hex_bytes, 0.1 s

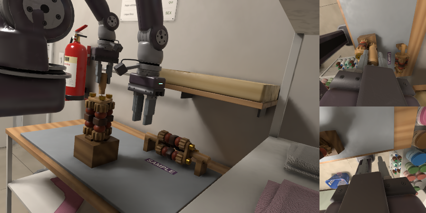R -28 153 587, 0 100 0, 78 0 -63, 31. L -216 90 857, 0 100 0, 85 0 53, 29. Base. Camera 405, 3 19 98, 99 -14 0

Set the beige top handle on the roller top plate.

800800800800800800ABA79B79A7848048005FBBE2800800800
